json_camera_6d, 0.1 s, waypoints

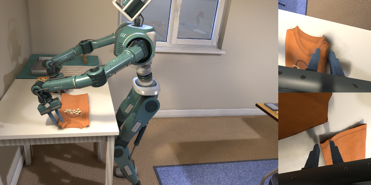R -515 -4 1735, 30 84 44, 93 -36 5, 27. L -435 152 1388, 32 84 44, -93 37 -3, 24. Base. Camera 1526, 8 -92 -39
{"right": {"position": [-0.515, -0.004, 1.735], "rotation": [-0.199, -0.399, 0.895, 0.932, -0.360, 0.046], "gripper": 0.027}, "left": {"position": [-0.435, 0.152, 1.388], "rotation": [0.187, 0.403, -0.896, -0.927, 0.374, -0.025], "gripper": 0.024}, "base": [0.000, 0.000, 0.000]}

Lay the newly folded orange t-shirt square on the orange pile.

{"right": {"position": [-0.521, -0.010, 1.732], "rotation": [-0.200, -0.395, 0.897, 0.929, -0.368, 0.044], "gripper": 0.027}, "left": {"position": [-0.440, 0.146, 1.385], "rotation": [0.187, 0.407, -0.894, -0.934, 0.357, -0.032], "gripper": 0.028}, "base": [0.000, 0.000, 0.000]}
